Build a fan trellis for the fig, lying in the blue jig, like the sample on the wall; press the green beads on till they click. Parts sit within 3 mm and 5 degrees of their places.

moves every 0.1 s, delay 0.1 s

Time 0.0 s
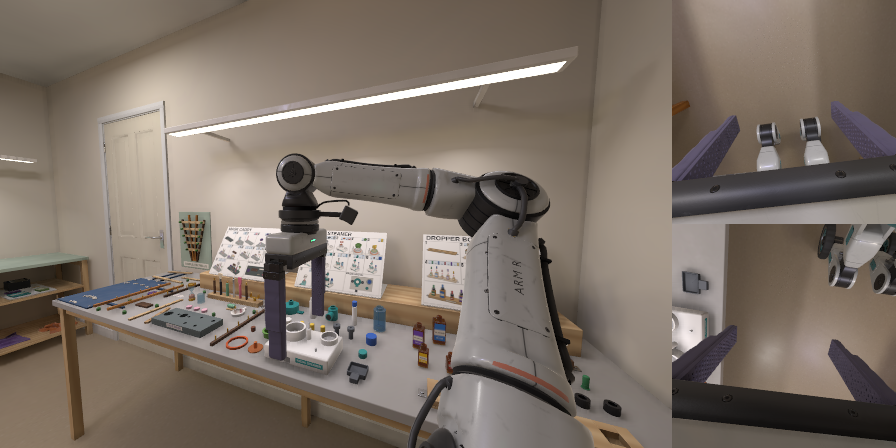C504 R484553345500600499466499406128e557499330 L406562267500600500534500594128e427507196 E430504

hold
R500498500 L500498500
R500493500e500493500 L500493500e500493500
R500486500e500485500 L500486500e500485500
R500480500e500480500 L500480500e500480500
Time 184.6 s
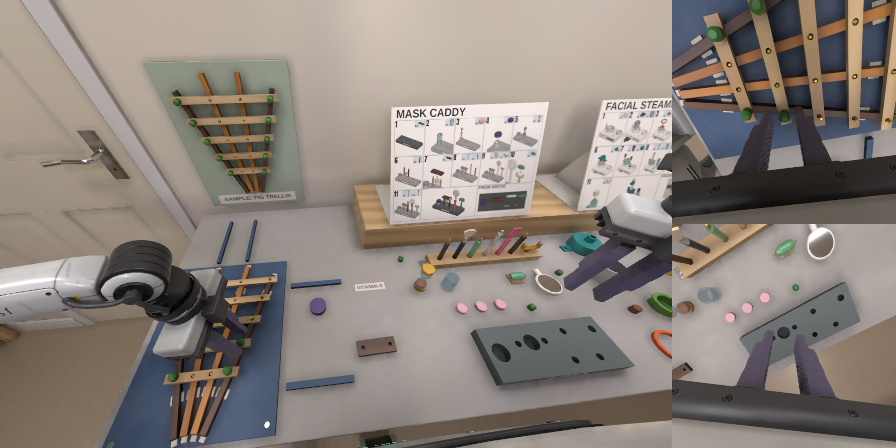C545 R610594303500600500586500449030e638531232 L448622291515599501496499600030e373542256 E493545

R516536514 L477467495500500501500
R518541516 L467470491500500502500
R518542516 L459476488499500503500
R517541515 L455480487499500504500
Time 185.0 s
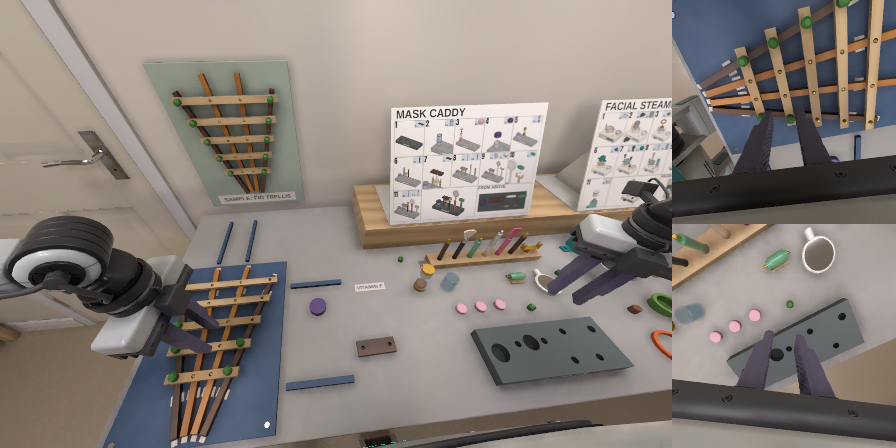C545 R617612309500600499586500448030e638532237 L433609286512599502496499600030e367536241 E493545

R516539514 L454482488499500504500
R510533509 L454483487499500503500
R504524504 L454483487499500503500
R501512500 L453484486499500504500
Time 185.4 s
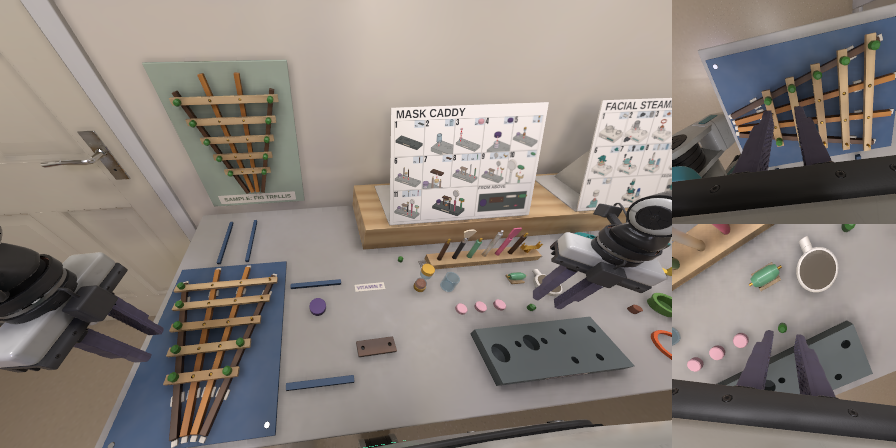C545 R621625312500600500586500448030e638534242 L413601281508600501496499600030e363536221 E493545

L453484487499500504500
L453484487499500504500
L454484487499500504500
L454484488500500504500
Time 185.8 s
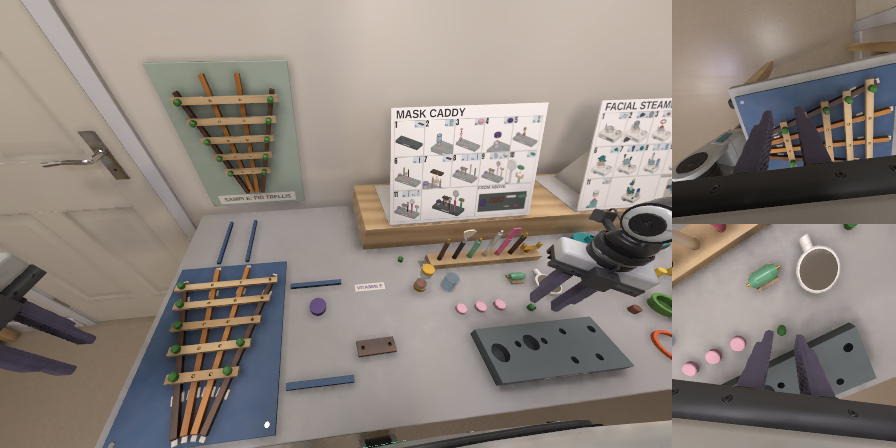C545 R621625312500600500586500448030e638534242 L393594275503600501496500600030e364537206 E493545

L456484489500500504500e505505480
L465488490499500503500e504506486
L476492493e502504493
L488496497
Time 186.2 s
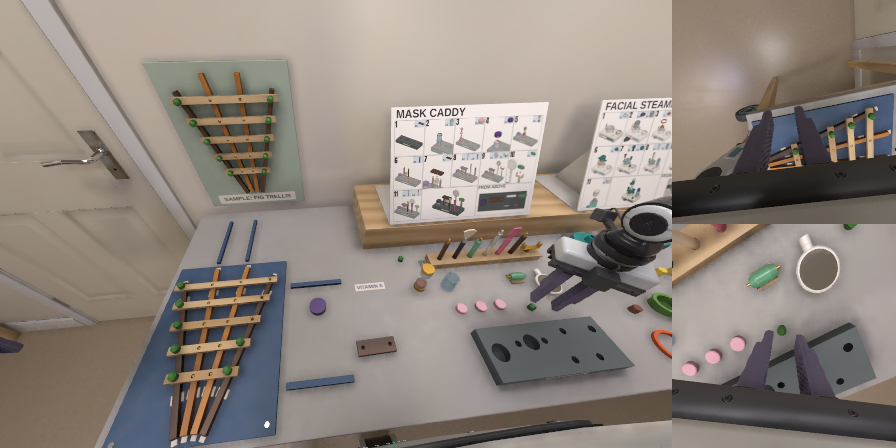C545 R621625312500600500586500448030e638534242 L379589271501600500496500600030e366539199 E493545

hold
L500500500
hold
R500502501
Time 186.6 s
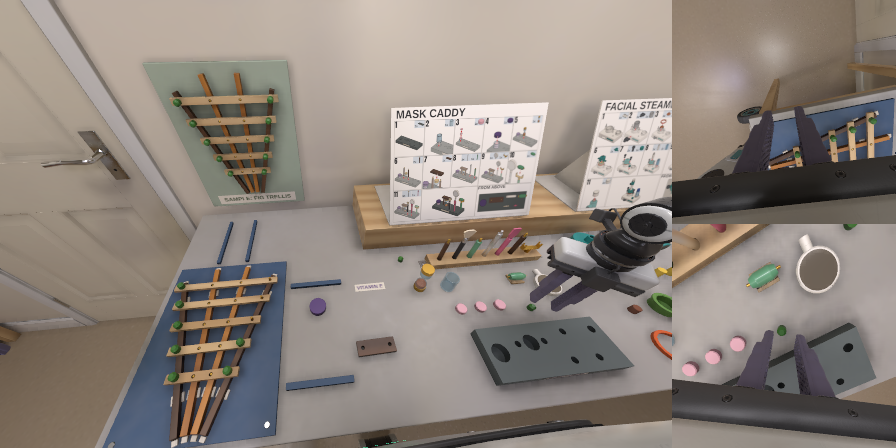C545 R621625312500600500586500448030e638534242 L379589271500600500496500600030e366539199 E493545

R499509503
R498517504
R499521502
R500520501
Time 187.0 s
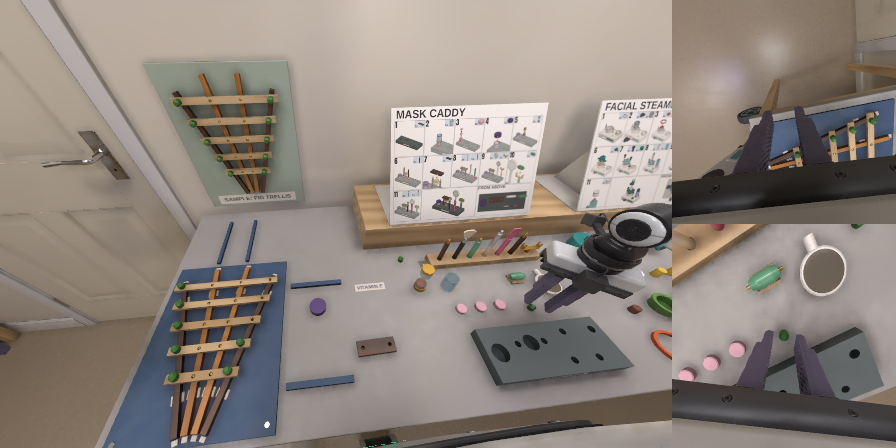C545 R621631313500600500586500448030e637536245 L379589271500600500496500600030e366539199 E493545

R500512500
R500504500
hold
R500500500500500500470
hold
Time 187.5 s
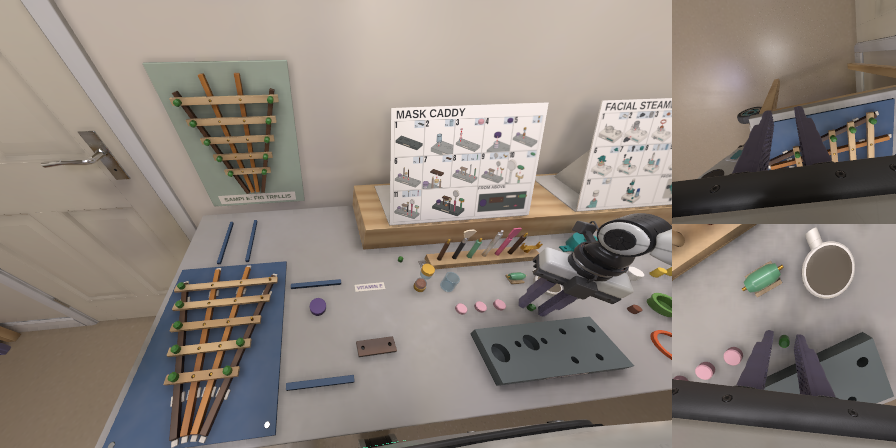C545 R620635313500600500586500448030e637537246 L379589271500600500496500600030e366539199 E493545

hold
hold
hold
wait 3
R500489500
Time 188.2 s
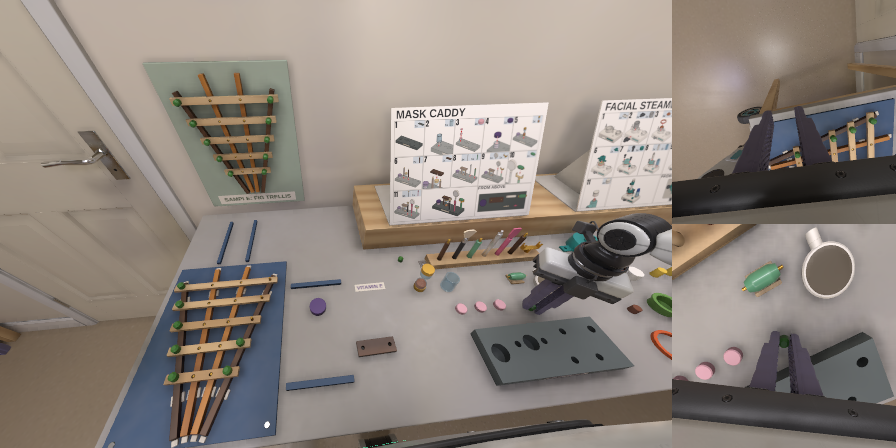C545 R621635313500600500586500448014e637537246 L379589271500600500496500600030e366539199 E493545

R498476500
R487464499500501500500
R473459499499503500500
R456467499499506500500
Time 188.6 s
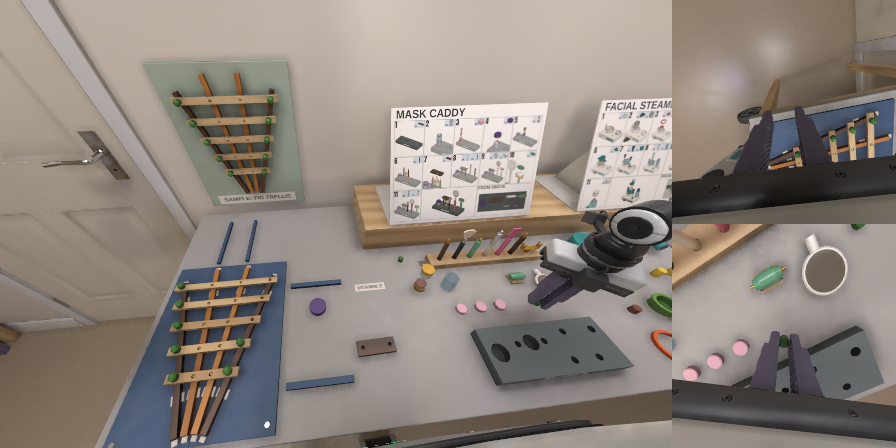C545 R616623313500600501585500447014e638535244 L379589271500600500496500600030e366539199 E493545

R441480498499510501500
R435490497499512501500
R433496497500513500500
R433499498500513500500e488516542
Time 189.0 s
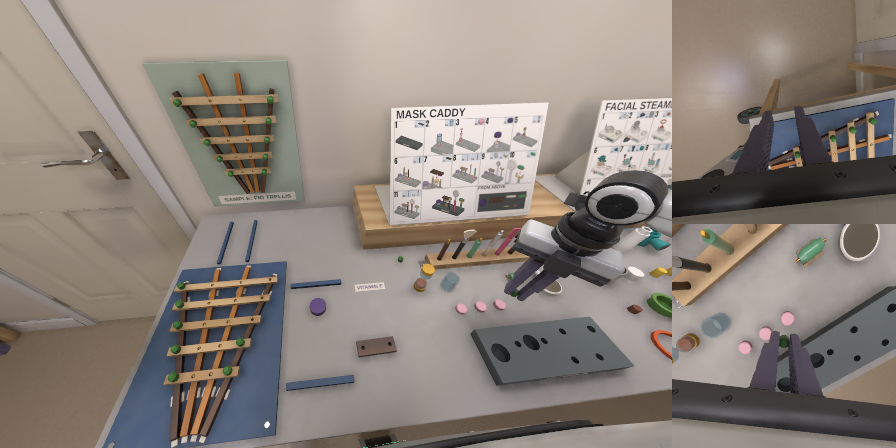C545 R588614312501600500574500433014e635540254 L379589271500600500496500600030e366539199 E493545

R433500498500513501500
R434500498500513501500
R433501498499514501500
R433500499500514501500
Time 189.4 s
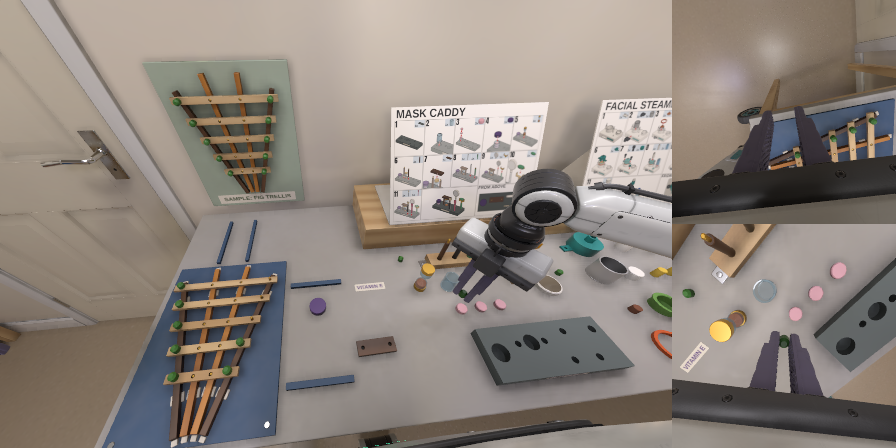C545 R558614311501600500560499420014e625548276 L379589271500600500496500600030e366539199 E493545

R434500500500513501500
R434500501500513501500
R433500502500514501500e444511542
R433500503500514501500
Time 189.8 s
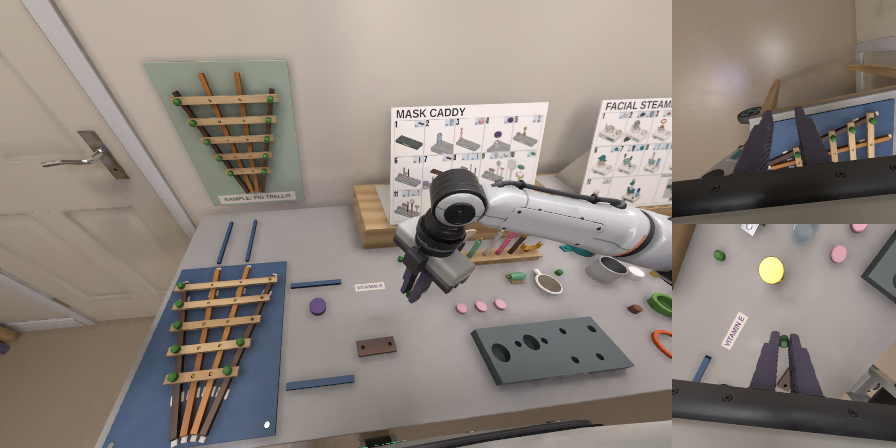C545 R533614311500600500545499411014e602554297 L379589271500600500496500600030e366539199 E493545

R434500504500513501500
R434500504500513501500
R433500505501513501500
R433500505501513501500
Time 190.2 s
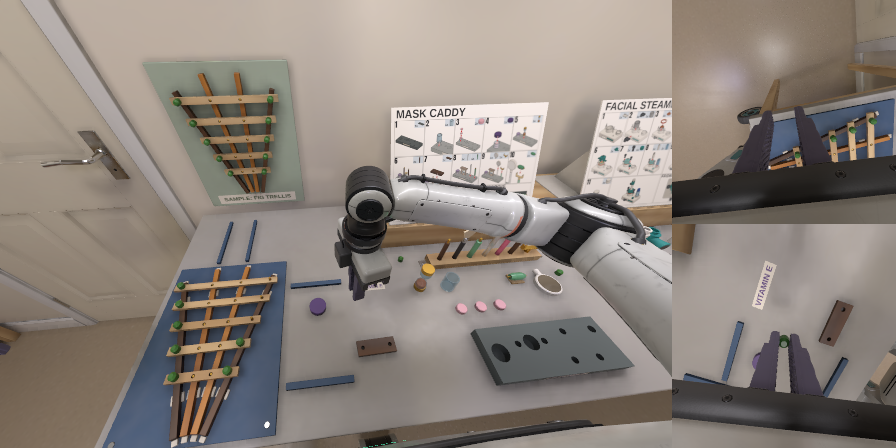C545 R504614313501600499526499403014e574557308 L379589271500600500496500600030e366539199 E493545

R433501506501513501500
R434502506501513501500
R434504507501512502500
R437508506501509502500e441494489
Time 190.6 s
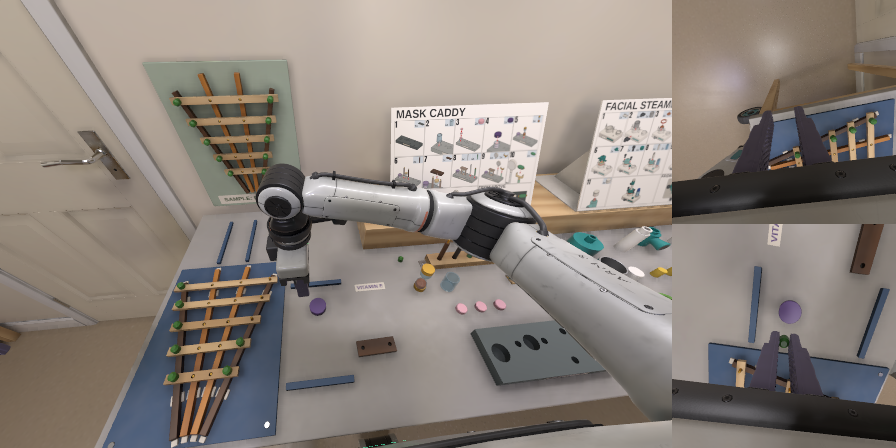C545 R475615315501600499506499400014e545557307 L379589271500600500496500600030e366539199 E493545

R445514506501506501500
R465519504
R485521503501501502500
R497514503
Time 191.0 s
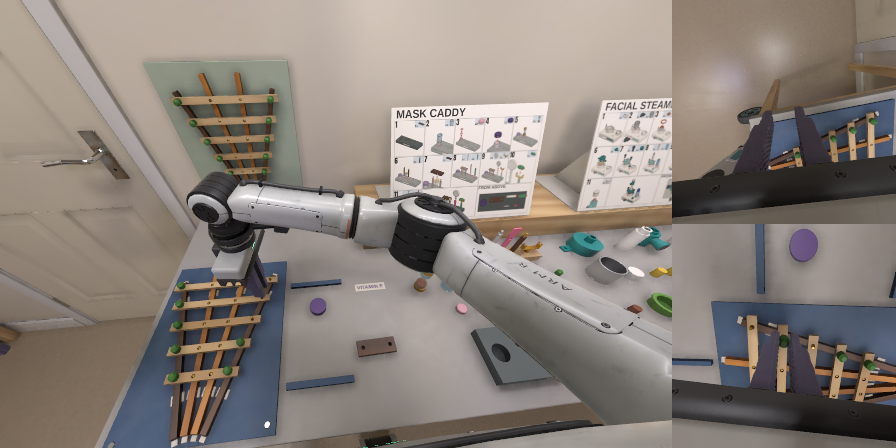C545 R455622316501600500498500400014e529557302 L379589271500600500496500600030e366539199 E493545

hold
hold
hold
R500502499
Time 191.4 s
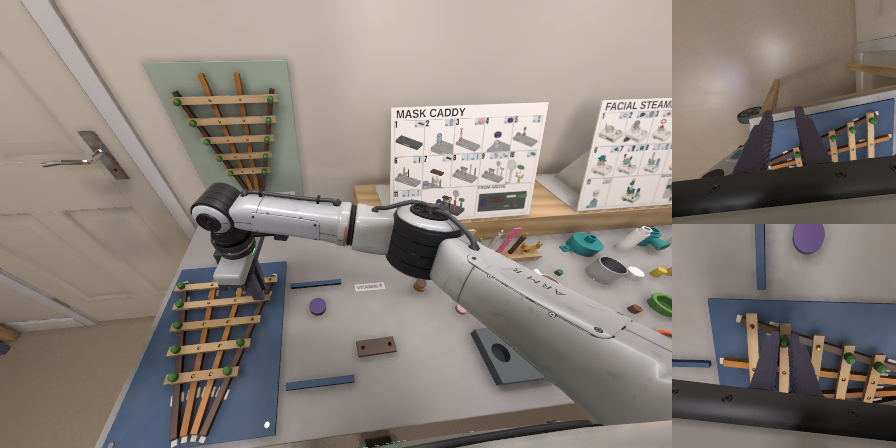C545 R455624317500600500498500400014e529558302 L379589271500600500496500600030e366539199 E493545

R499504498
R499505499
R500504500
R500504500
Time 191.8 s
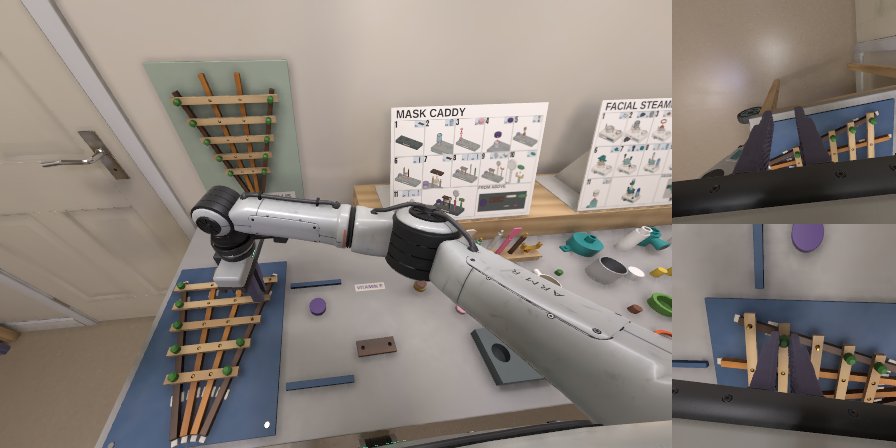C545 R455625316500600500498500400014e529558301 L379589271500600500496500600030e366539199 E493545

R500505500
R500504500
R500503500
R500502500
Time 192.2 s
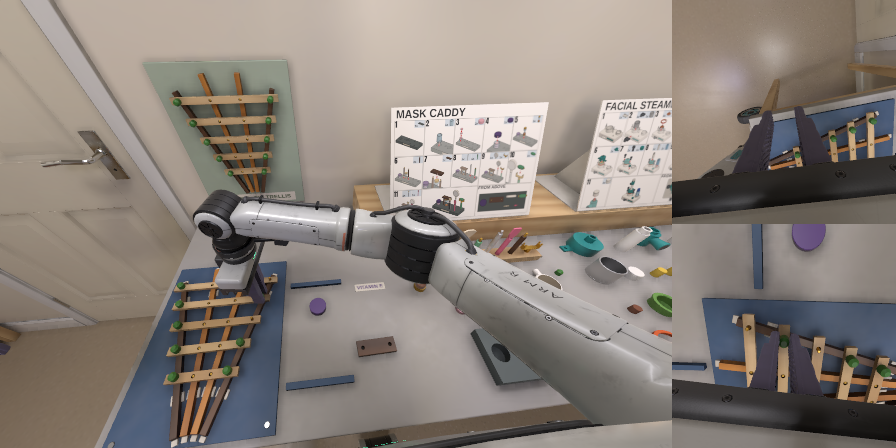C545 R455627316500600500498500400014e529559301 L379589271500600500496500600030e366539199 E493545

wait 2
R500503500
R500505500
R500507500
R500508500
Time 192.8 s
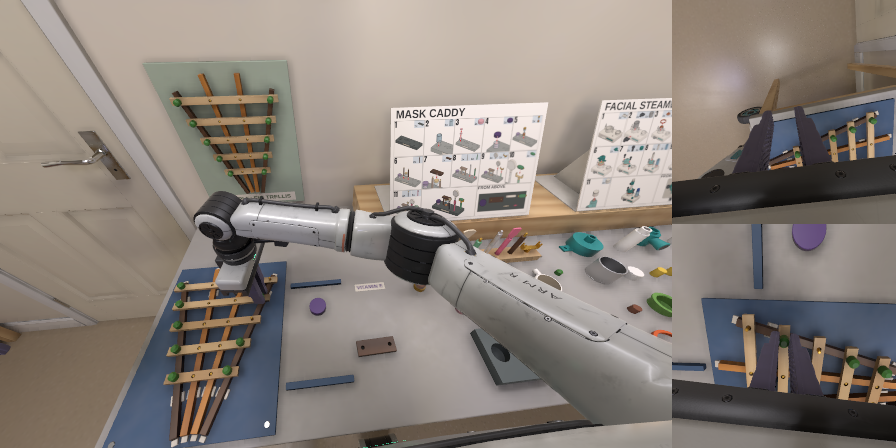C545 R454627316499600500498500400014e528560301 L379589271500600500496500600030e366539199 E493545

hold
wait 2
R501503500
R501500500
R501498500
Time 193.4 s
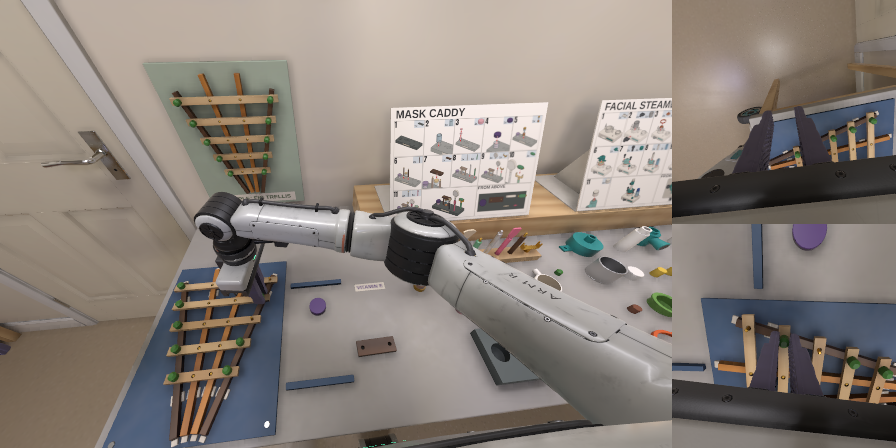C545 R454627316499600500499500400014e529560301 L379589271500600500496500600030e366539199 E493545

R500497500
R500497500
hold
hold
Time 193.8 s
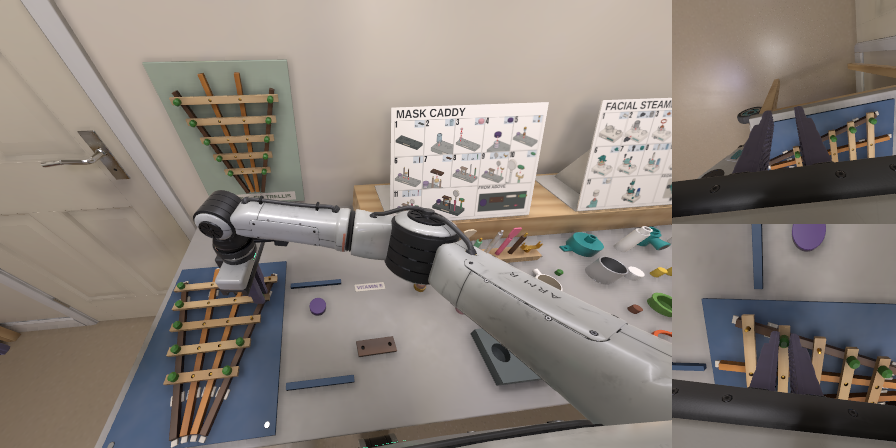C545 R455627316500600500498500400014e529559301 L379589271500600500496500600030e366539199 E493545

hold
R500501500
R500503500499500499516
hold
R500501500500500500500
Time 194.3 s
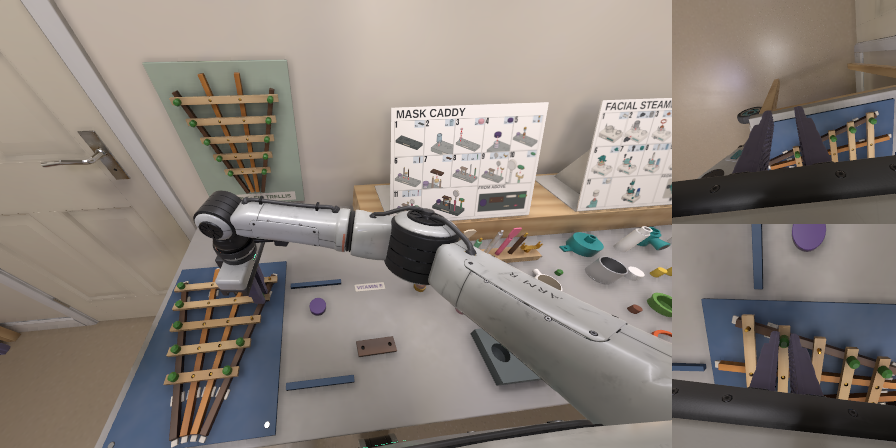C545 R455627316500600499498499400015e528559301 L379589271500600500496500600030e366539199 E493545

hold
hold
hold
R500489500
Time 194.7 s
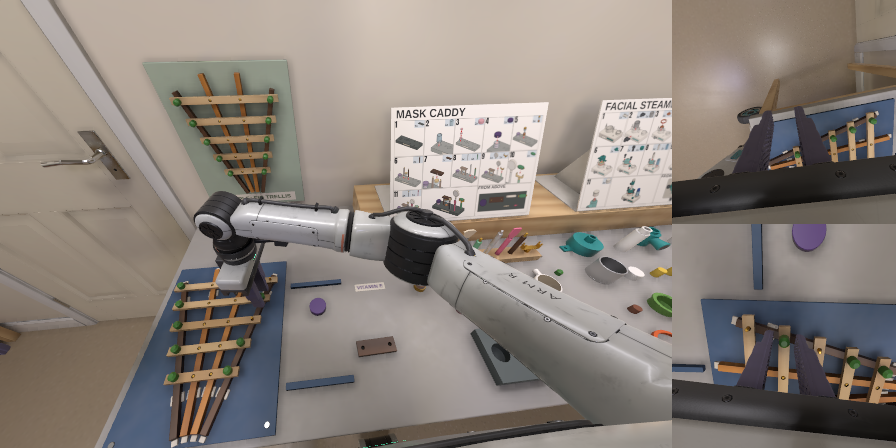C545 R455628316500600500498500400030e528560301 L379589271500600500496500600030e366539199 E493545

R503477501
R518471506500498500500
R535473512501494499500e533486517
R551482517501489498500
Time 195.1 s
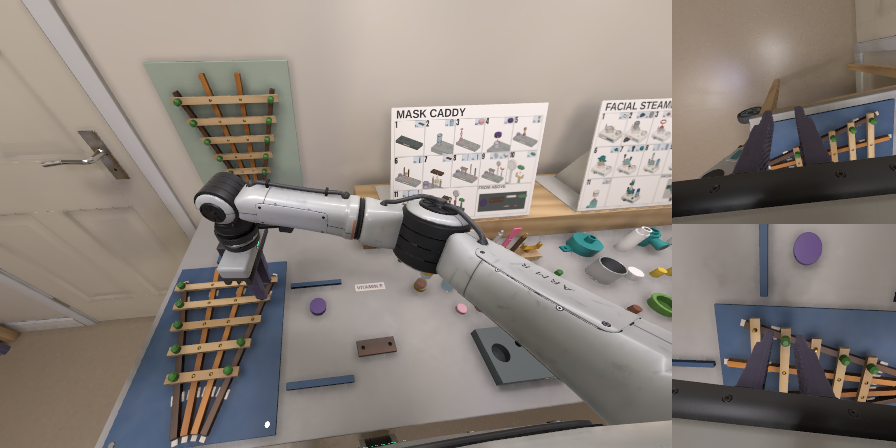C545 R465615320501600501505501400030e536555305 L379589271500600500496500600030e366539199 E493545

R560491520501485497500
R564497521502483497500
R565500521502483496500
R565501521501483496500
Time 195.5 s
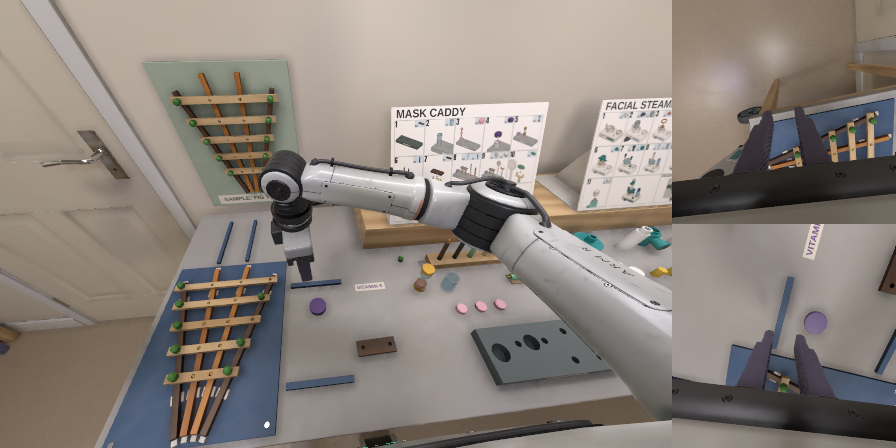C545 R493614329504600505529503404030e560553310 L379589271500600500496500600030e366539199 E493545

R564500521501483496500
R564500521501483496500
R564500521501483495500e548490490
R564501521501483495500e546489487
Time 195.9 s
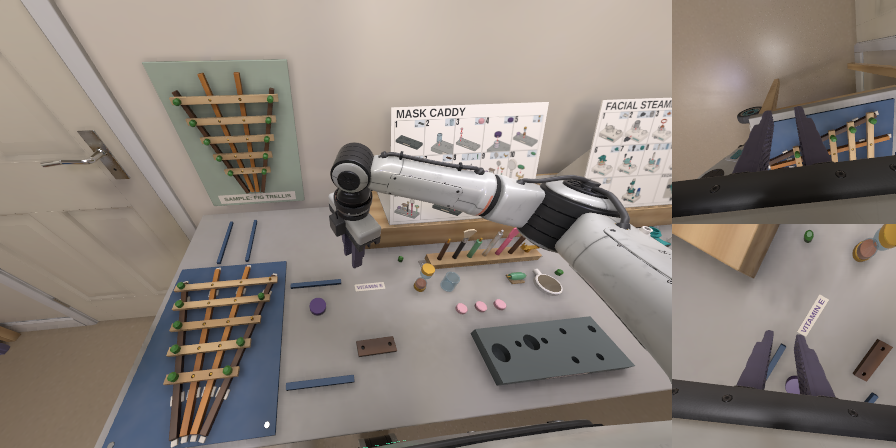C545 R517614337507599508551503414030e583551307 L379589271500600500496500600030e366539199 E493545

R563504521500483495500
R559511520500486496500
R552518518500489497500
R533523512501494498500
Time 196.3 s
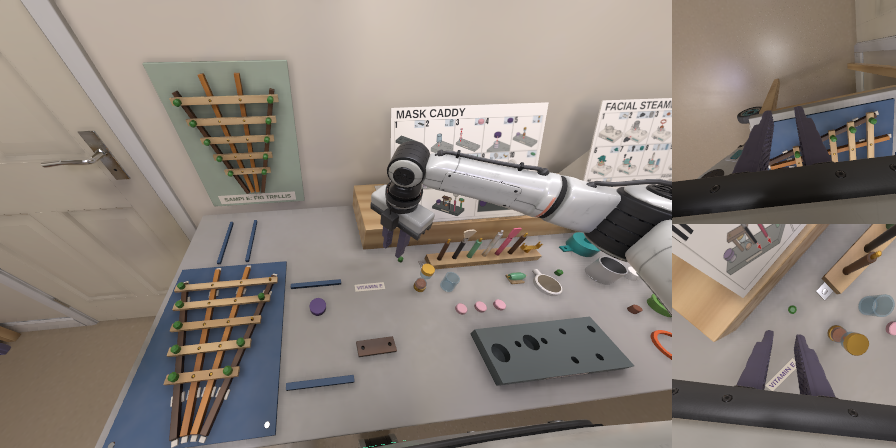C545 R543619346510599510568500427030e600550300 L379589271500600500496500600030e366539199 E493545

R514522506501498499500
R503514502
hold
hold
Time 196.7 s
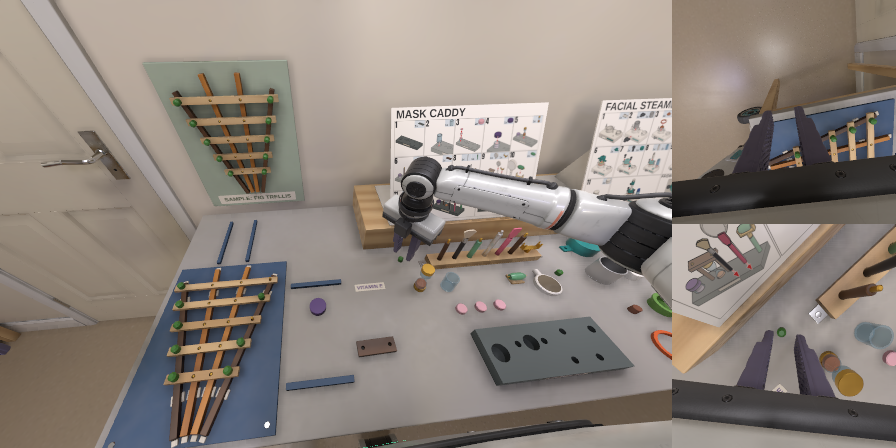C545 R547625348511599511569500428030e602552298 L379589271500600500496500600030e366539199 E493545

hold
hold
R499509503
R500517505
R501521503
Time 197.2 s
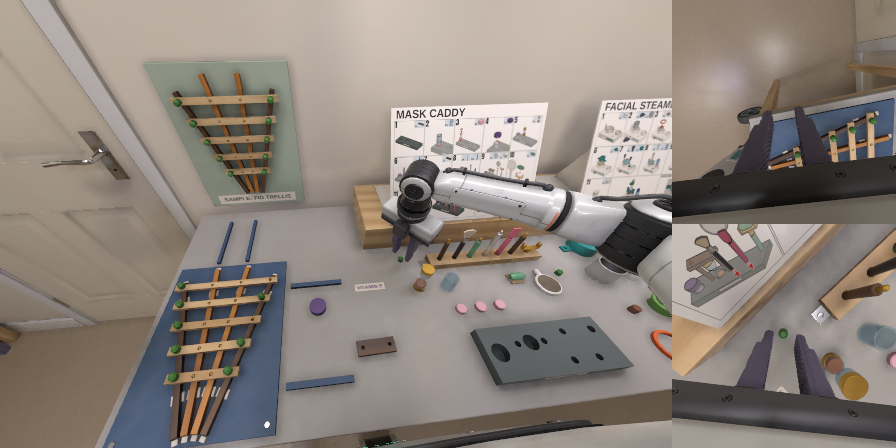C545 R547630349511599511569500428030e600554298 L379589271500600500496500600030e366539199 E493545

R501519502
R501512501
hold
hold
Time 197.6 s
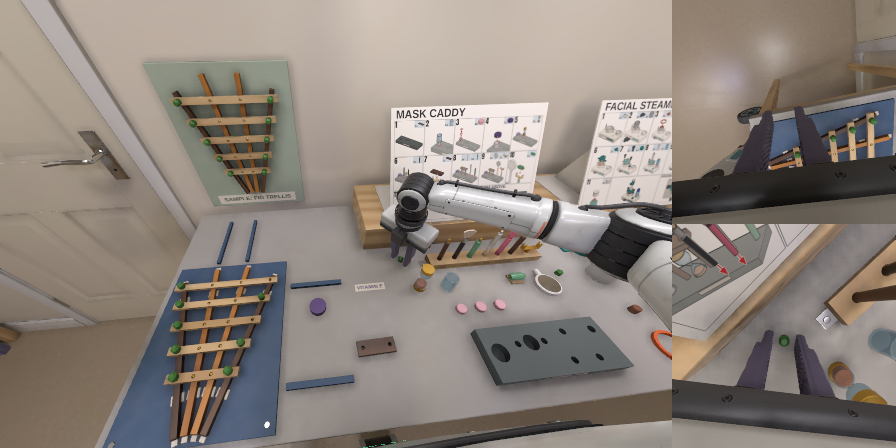C545 R547634349511599511569500428030e600556298 L379589271500600500496500600030e366539199 E493545

R500500500500500500470
hold
hold
hold
hold
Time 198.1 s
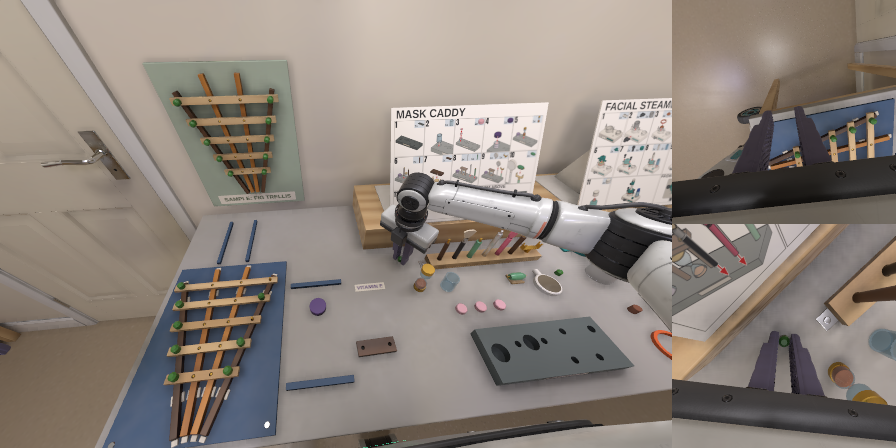C545 R547634349511599511569500428014e600556298 L379589271500600500496500600030e366539199 E493545

hold
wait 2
R499489499
R496477497
R488464493500497500500e499483505
